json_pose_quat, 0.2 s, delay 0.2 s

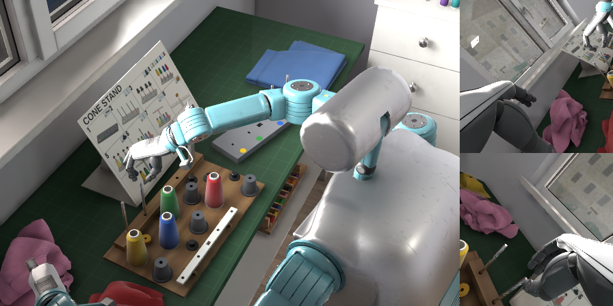R 654 52 909, 17 10 -98, 85 49 19, 19, tips 15 30 124, 24 64 125, 6 64 125. L 515 460 996, 34 -14 -93, -88 31 -36, 96, tips 15 12 123, 21 -106 124, 4 -106 125. Base. Camera -173 812 2034, 43 -59 -69, -81 -59 0
{"right": {"position": [0.654, 0.052, 0.909], "rotation": [0.048, 0.499, 0.861, 0.084], "gripper": 0.019, "thumb": [0.015, 0.030, 0.124], "index": [0.024, 0.064, 0.125], "middle": [0.006, 0.064, 0.125]}, "left": {"position": [0.515, 0.460, 0.996], "rotation": [0.098, -0.565, 0.804, -0.158], "gripper": 0.096, "thumb": [0.015, 0.012, 0.123], "index": [0.021, -0.106, 0.124], "middle": [0.004, -0.106, 0.125]}, "base": [0.000, 0.000, 0.000]}

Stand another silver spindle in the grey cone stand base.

{"right": {"position": [0.656, 0.052, 0.881], "gripper": 0.008, "thumb": [0.015, 0.036, 0.124], "index": [0.024, 0.057, 0.125], "middle": [0.006, 0.058, 0.125]}}
